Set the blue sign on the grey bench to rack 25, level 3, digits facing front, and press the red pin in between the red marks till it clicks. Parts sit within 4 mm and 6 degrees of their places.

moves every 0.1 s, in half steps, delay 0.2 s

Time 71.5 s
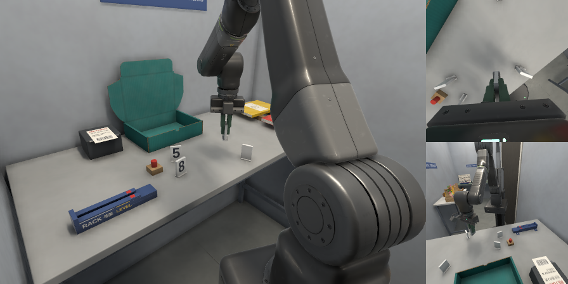C527 R515587442500600501600500504007e522466372

R428502427500530500500
R428500425500530500500
R429500425499530502500
R429500425499530502500
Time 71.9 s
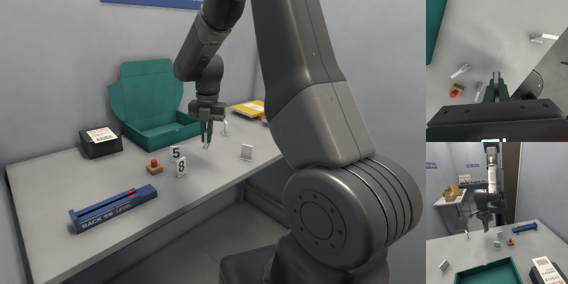C527 R497588424501600500598500478007e515462363

R428502427499530502500
R428502427500530500500
R429500425500530500500
R429502425499530502500
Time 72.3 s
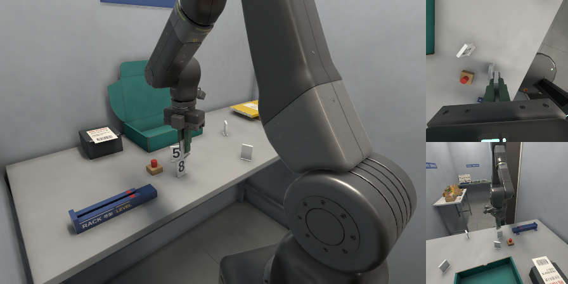C527 R481588408500600500590500457007e508459353

R431514428499532502500
R439528435499530502500
R459542456499526502500
R481548477500520500500
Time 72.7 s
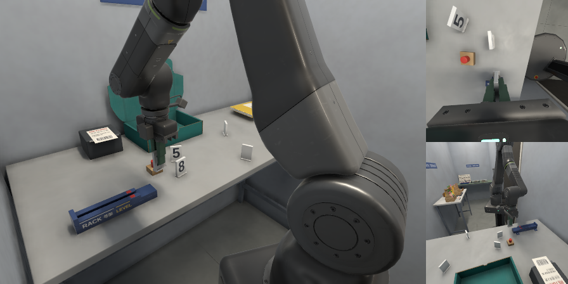C527 R465590392500600500578500437007e500459345

R495532491500510500500
hold
R503498499
hold
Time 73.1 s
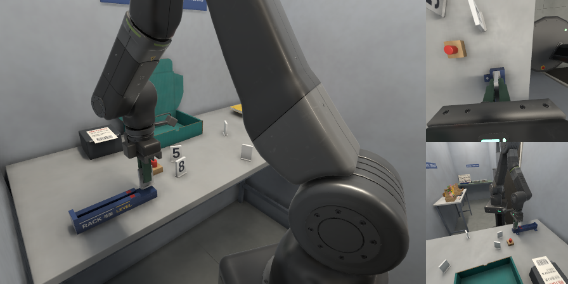C527 R459599386500600500568500426007e492464344

hold
hold
R504498501
R506498502
hold
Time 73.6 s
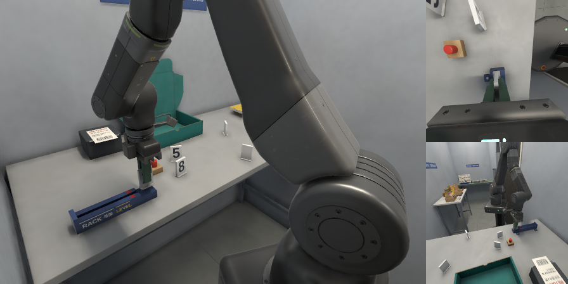C527 R459599386500600500568500426007e492464344

hold
hold
R502510494
R501518492
R492514486
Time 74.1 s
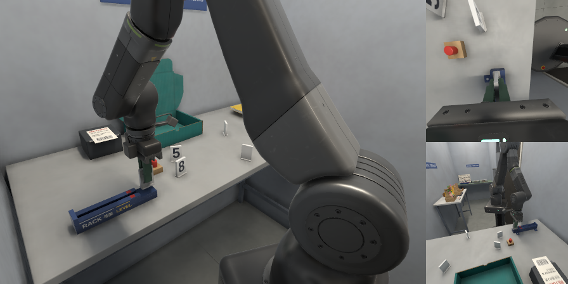C527 R459599386500600500568500426007e492464345

R484504481
R478500474
R472500472
R463500464
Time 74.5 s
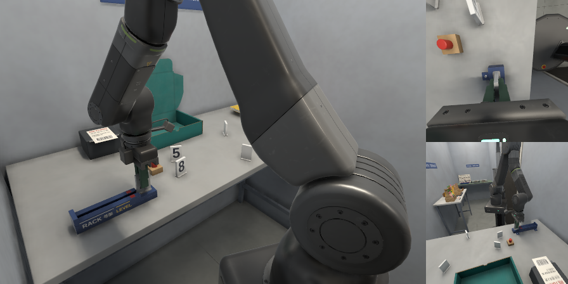C527 R457601383500600500568500426007e490465344

R454500454
R449500450
R449500450
R449500450
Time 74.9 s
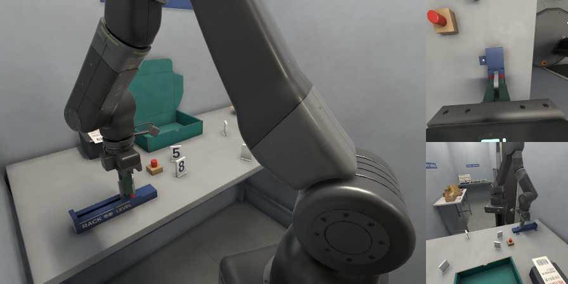C527 R448601374500600500568500426007e486466339

R449500450
R454500454
R458500460
R469500469
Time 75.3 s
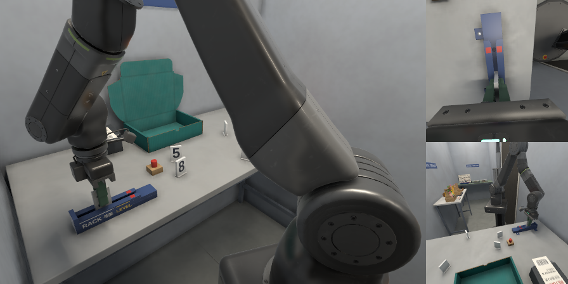C527 R436601364500600500568500426007e481468332

R480500479
R493500491
hold
R501500498
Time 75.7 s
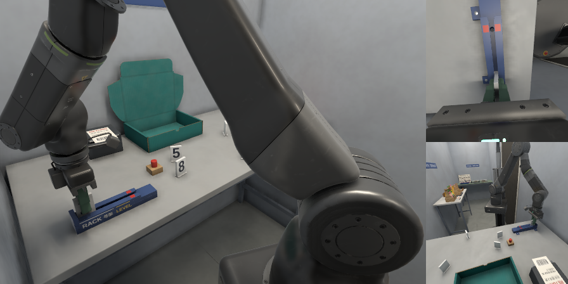C527 R430601358500600500568500426007e478469328

hold
R503500499500502500534
hold
R503500499
hold
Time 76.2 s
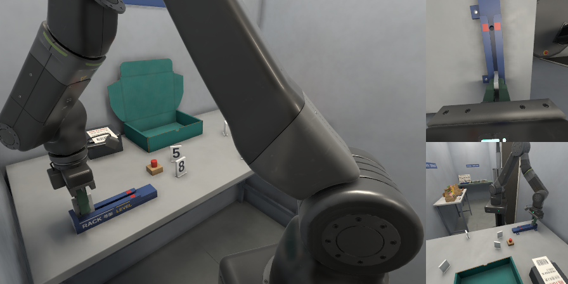C527 R430601358500600500567500426007e477469328

hold
hold
R502494501
R502466501500502500500
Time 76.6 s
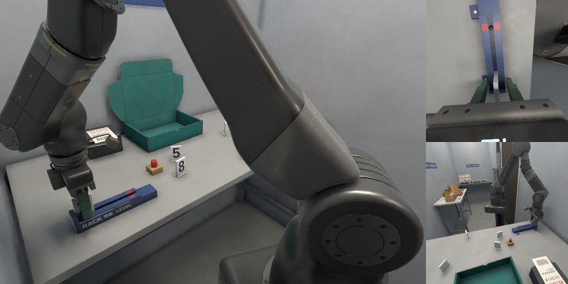C527 R430602358500600500567500426041e477469328

R502432501500508500500
R508410507499510502500
R515406521500512500500
R532434551500514500500
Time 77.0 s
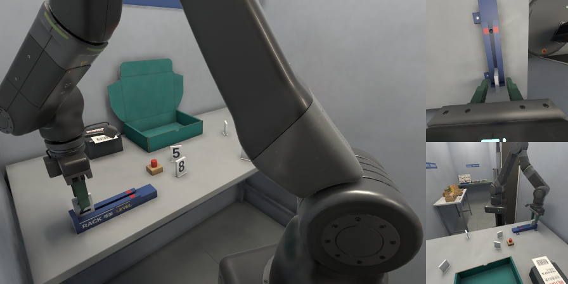C527 R430592358500600500564500423041e482465327

R546468580500514500500
R555490595500512500500
R557496595500512500500
R555500595500512500500
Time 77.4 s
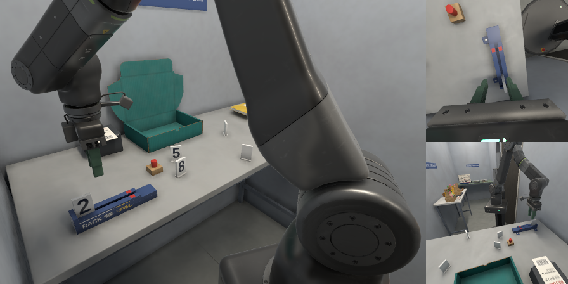C527 R436580368500600500557500418041e492459330

R555500595501512498500
R557500595501512498500
R557498595500514500500
R557498595502514501500
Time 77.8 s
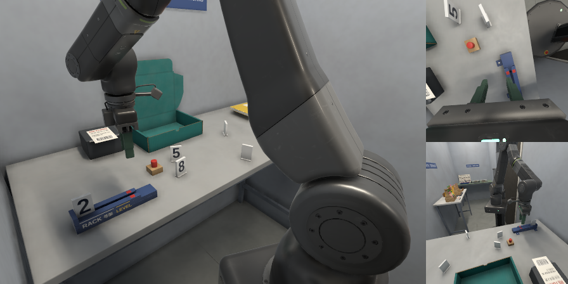C527 R449580392500600499549499413041e496460340

R558500594503512499500
R556498593501512498500
R556500593500512500500
R554510592502512501500
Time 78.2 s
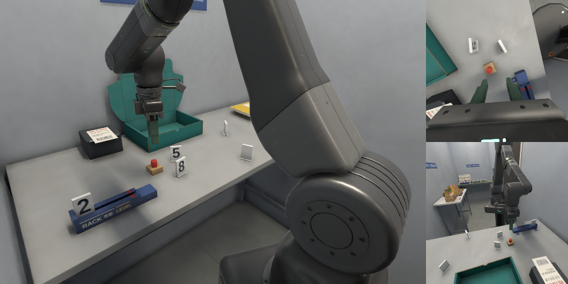C527 R461580413500600500540499408041e500462352

R551522584502512501500
R536540557502512501500
R519552529500510500500
R506536507
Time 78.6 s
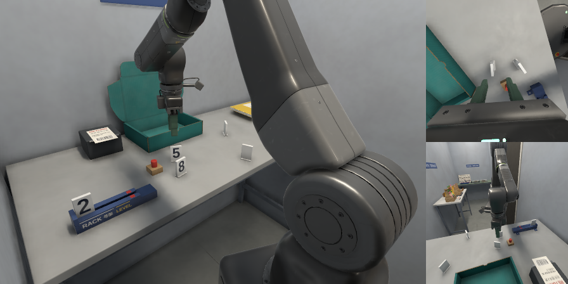C527 R472584433500600499531500405041e503468364

hold
hold
hold
hold
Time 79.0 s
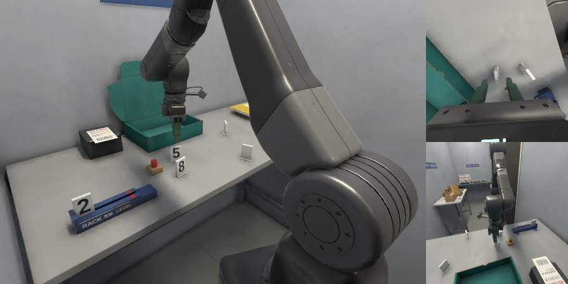C527 R474590435500600499528499404041e502472369

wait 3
R501498498
hold
hold
R500522500
R500548500
R498564499500498500500
R498564499
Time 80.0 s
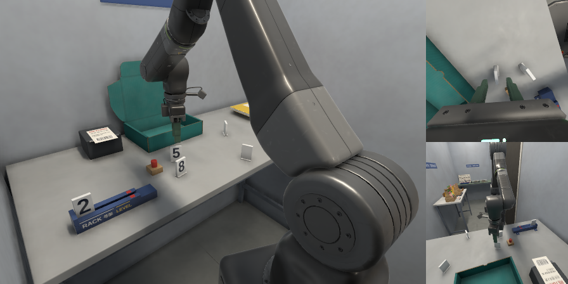C527 R473592435500600499528500404041e501473370

R500552500
R501536498
R501516498
hold
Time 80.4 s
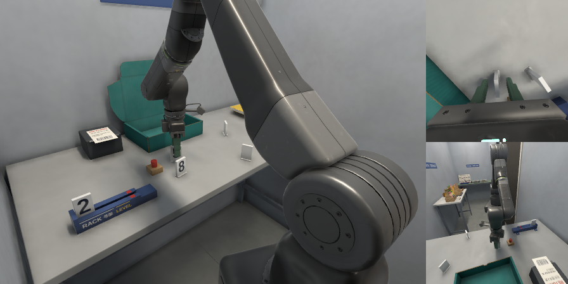C527 R473605435500600499529499404041e497480375

hold
R503498499502500501460
hold
hold
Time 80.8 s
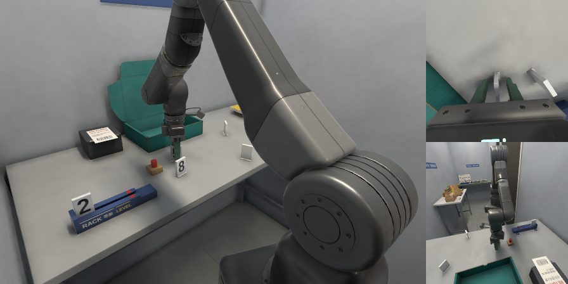C527 R473608435500600499529499404041e496481376

hold
hold
hold
hold
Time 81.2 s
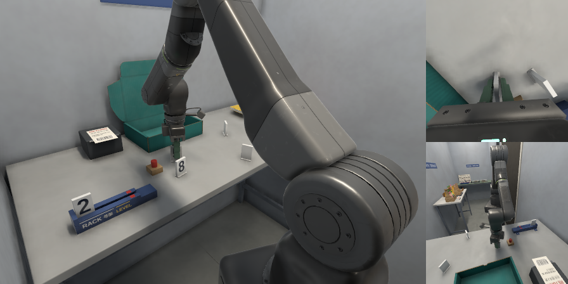C527 R473608435500600500529500404016e497481376

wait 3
R501466498500494500500
R501432496500488500500
R499410487500484500500
R495410470500482500500
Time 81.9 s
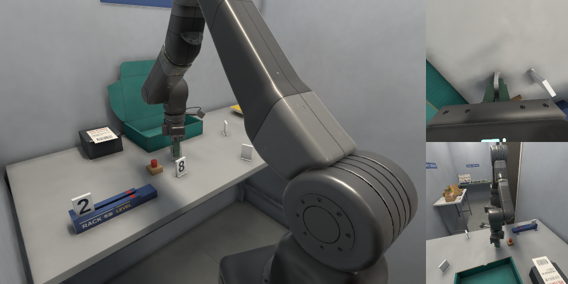C527 R473607435500600500529500404007e497480375

R487438439500482500500
R481472411498482499500
R475494398498482499500
R474502395500482500500
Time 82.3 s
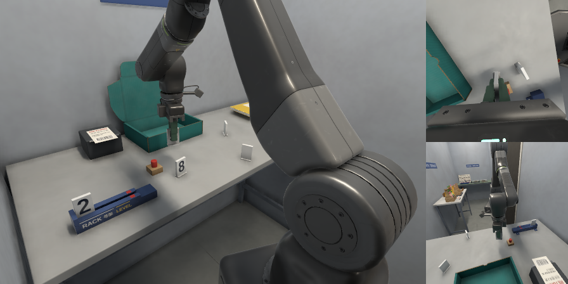C527 R471588428500600500543500410007e502469364

R475506394500482500500
R477508394500482500500
R477516399499482502500
R477528410499482502500
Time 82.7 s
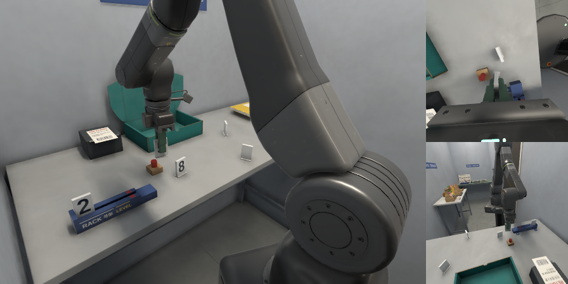C527 R466588408500600500553500415007e500462351

R484544438498486499500
R491552468498488499500
R497534490
R501510496
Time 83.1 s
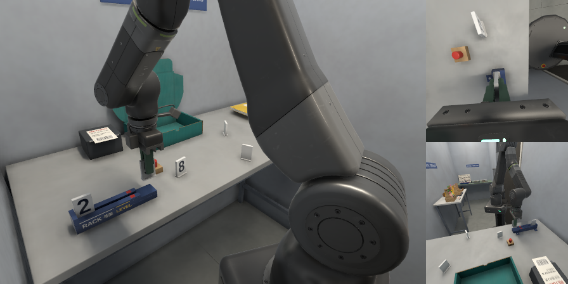C527 R461593388500600501564500423007e495462344

hold
hold
R501508498
R498518495
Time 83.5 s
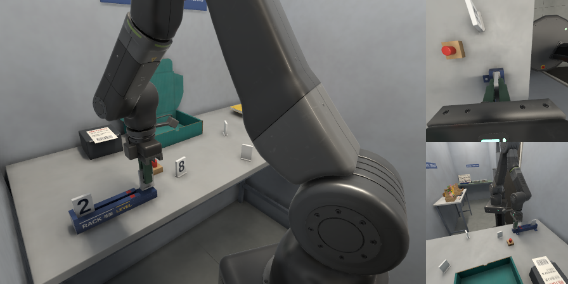C527 R460599385500600500567500426007e492464345

R490514487
R483502483
R480500479
R475500475
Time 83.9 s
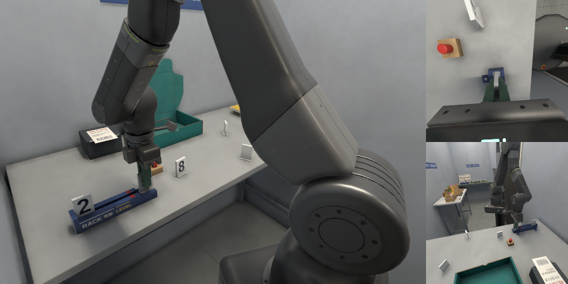C527 R458602384500600500567500426007e490465345

R466500465
R457500457
R452500453
R452500453
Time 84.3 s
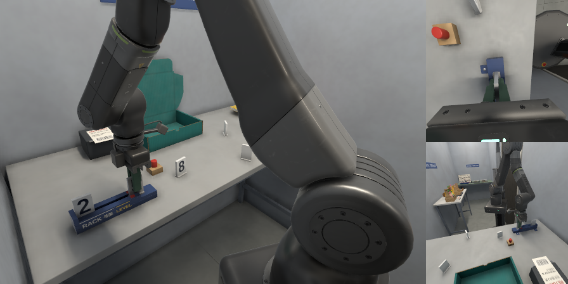C527 R452602379500600500567500426007e487466341

R457500457
R463500464
R472500472
R482500480
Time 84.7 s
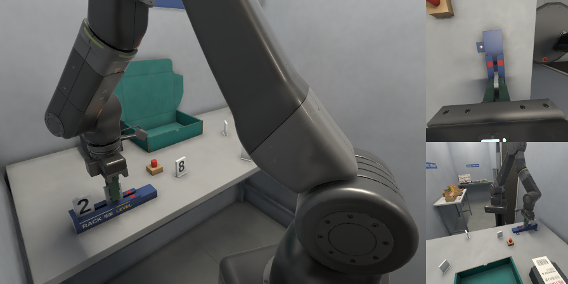C527 R443602370500600500567500426007e482467335

R491500490
hold
hold
R501500498499500502534
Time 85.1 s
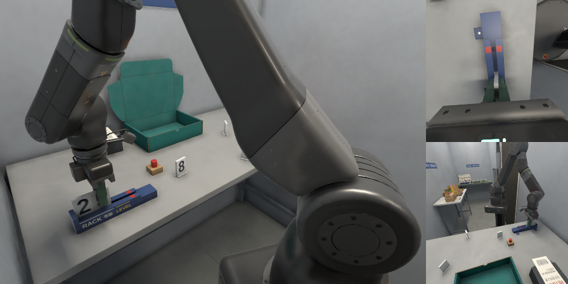C527 R437602365500600500567500426007e480468332

hold
R501500498500500500500
hold
hold
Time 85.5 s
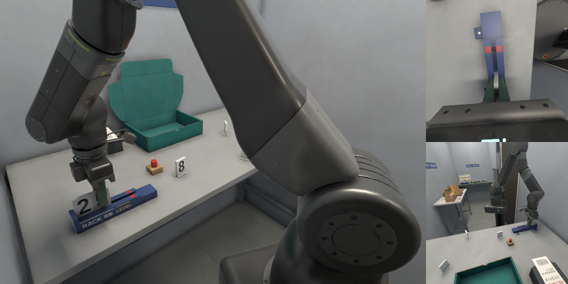C527 R437602365500600500567500426007e480468332

hold
hold
hold
R503482499500504500500
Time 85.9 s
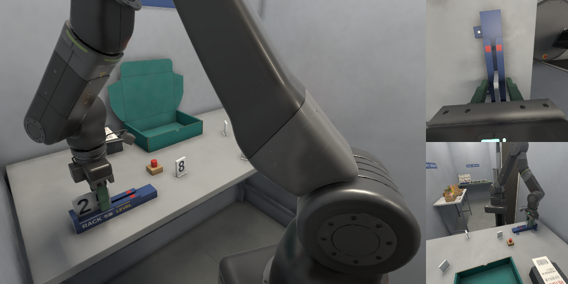C527 R437602364500600500567500426041e480468332

R503454499500512500500
R510430506500518500500
R527422519500522500500
R548440536500524500500
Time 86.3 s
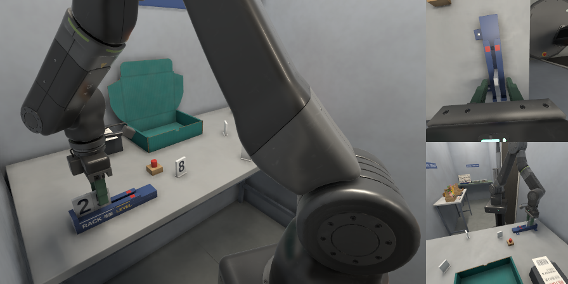C527 R437595365500600500563500422041e483465331

R570472551500524500500
R579496561500524500500
R583504563500524500500
R583502563500524500500
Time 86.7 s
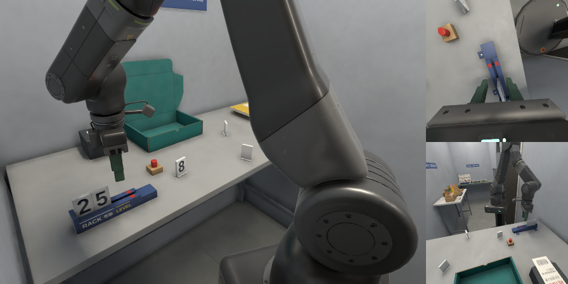C527 R449585374500600500548500412041e495458332

R583502563500526500500
R584504561501526498500
R584504561503524499500
R583502563503524499500
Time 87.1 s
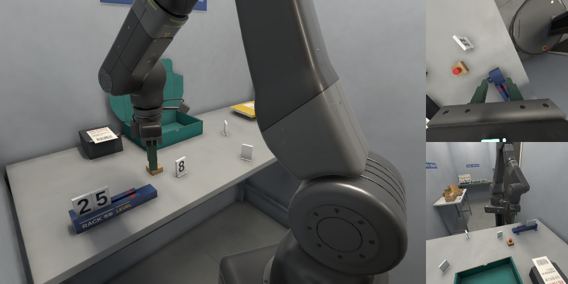C527 R467586387500600499530499405041e502456340

R583502563500524500500
R583504563500524500500
R584504561501524498500
R584502561501524498500
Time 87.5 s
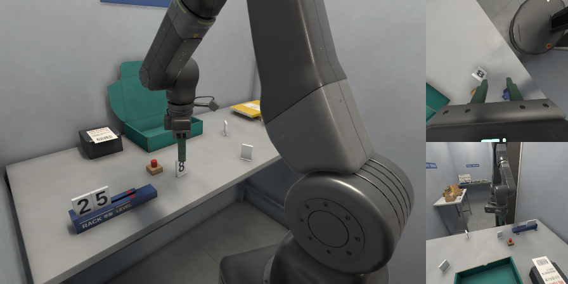C527 R485587401499600499512499401041e509456348

R584502561500524500500
R581502562502524501500
R582504560503526499500
R582504560501526498500
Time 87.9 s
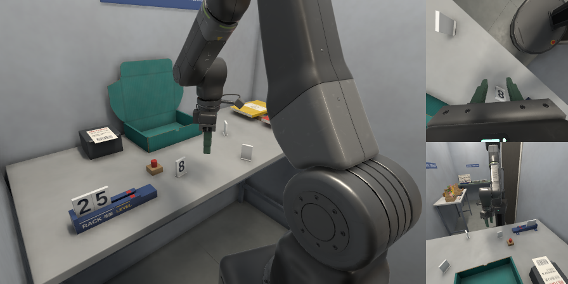C527 R503588415499600499493499400041e517458357

R582502560501524498500
R581502562501524498500
R582504560500524500500
R574502557502522501500
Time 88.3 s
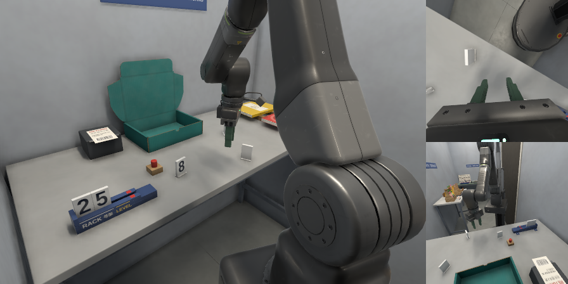C527 R521589429500600500475500403041e525461366

R562502546503518499500
R540500529501512498500
R517500511
hold
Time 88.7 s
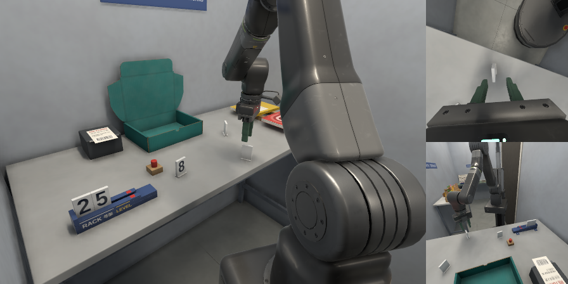C527 R536590440500600500460500408041e532465374

hold
hold
hold
R499498497
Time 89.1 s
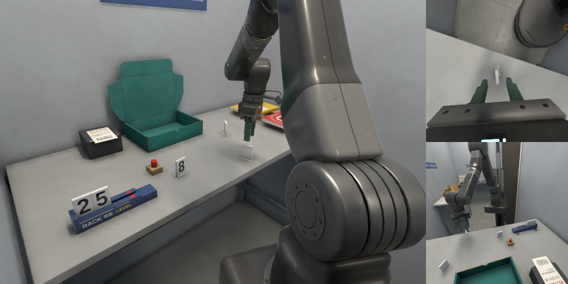C527 R537590441500600500459500409041e533466376

hold
R498498499
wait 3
R499522497
R499548497
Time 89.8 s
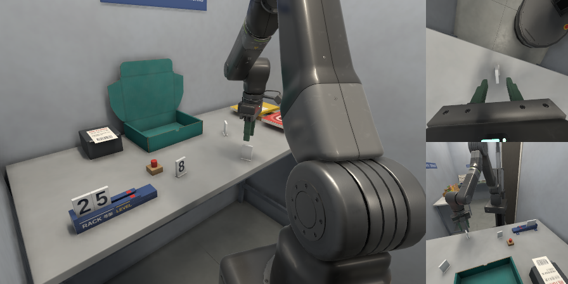C527 R536590441500600500459500409041e533466376

R501564498500502500500
R501566498
R501552498
R501534498
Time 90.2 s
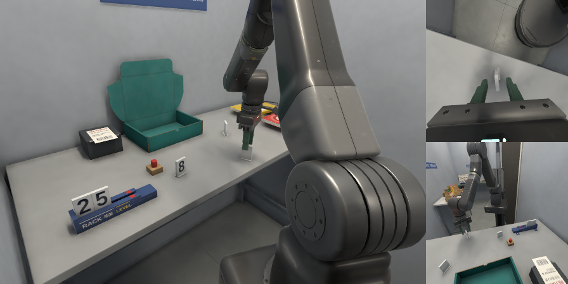C527 R536599441500600500459500409041e532470381

R501516496
hold
hold
R498498499500500500460
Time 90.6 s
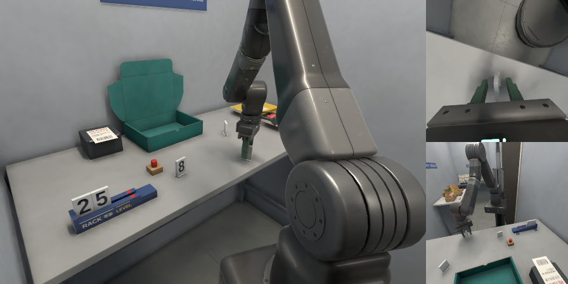C527 R536608441500600500458500409041e531475385

hold
hold
R501498498
hold
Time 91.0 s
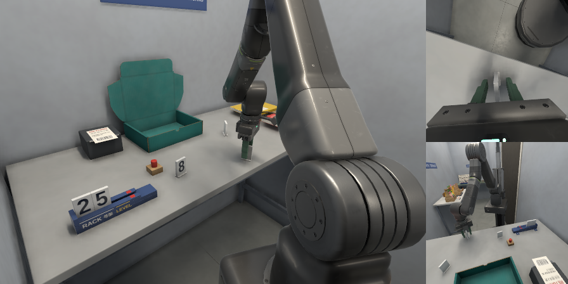C527 R536608441500600500458500409040e531475385

hold
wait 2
R501466498502488501500
R499432497502476501500
R491412490500468500500
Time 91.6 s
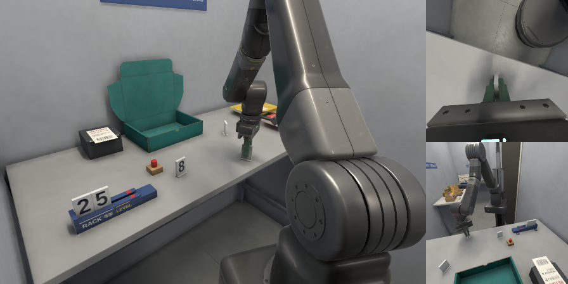C527 R536608441500600500458500409007e531475385

R479412483498464499500
R453436467500462500500
R430468449500462500500
R419490438500462500500
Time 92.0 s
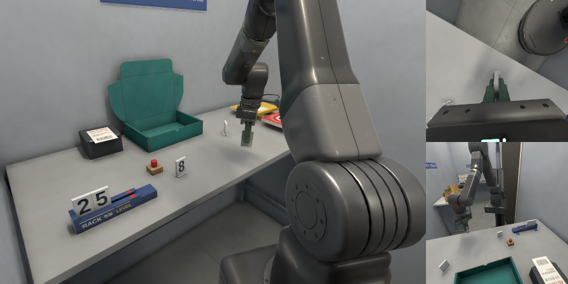C527 R534591439500600500480500402007e532466375

R417498437500464500500
R417502437499464502500
R417504437499462502500
R417502437500462500500
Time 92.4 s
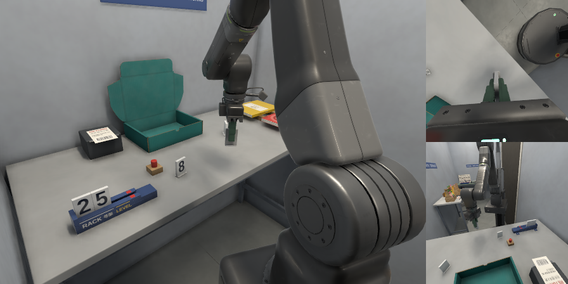C527 R517587427500600501508500400007e524460365

R417502437500462500500
R417502437499462502500
R419502438499464502500
R419502438500464500500
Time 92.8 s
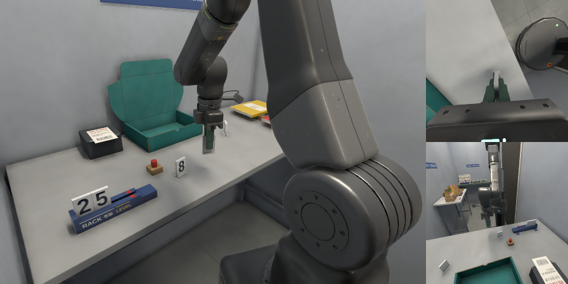C527 R501588416500600501533500406007e516458357

R417502437500462500500
R417502437497462501500
R419502438497462501500
R422512442499462502500
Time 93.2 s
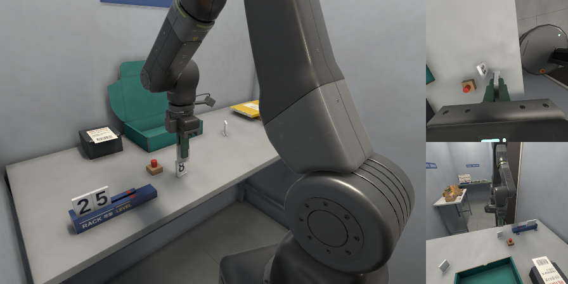C527 R480589401501600501562500421007e507458349

R428526444499464502500
R451542461499470502500
R476550480500468500500
R494534493500440500500
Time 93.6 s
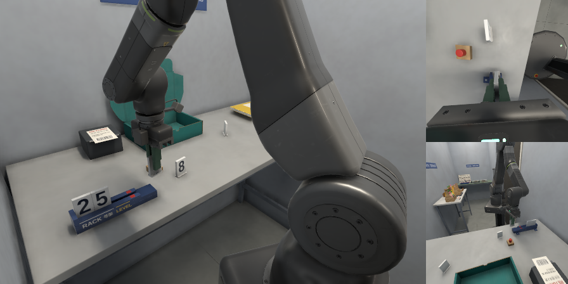C527 R463592388500600500581500442007e498460343

R501510498499412502500
R503498499499398502500
R503498499500394500500
R503498499500394500500
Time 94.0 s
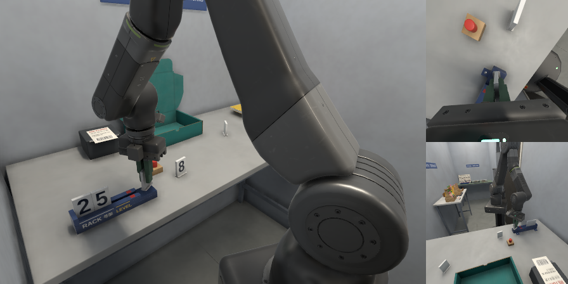C527 R459599385500600500599500483007e492464345

R503498499500396500500
R503498499500394500500
R503498499500394500500
R503498499500394500500
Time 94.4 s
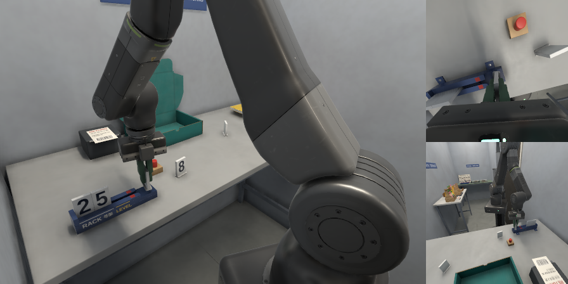C527 R459599385500600500581500558007e492464345

R503498499500394500500
R503500499499394502500
R503500499499394502500
R503498499502394501500
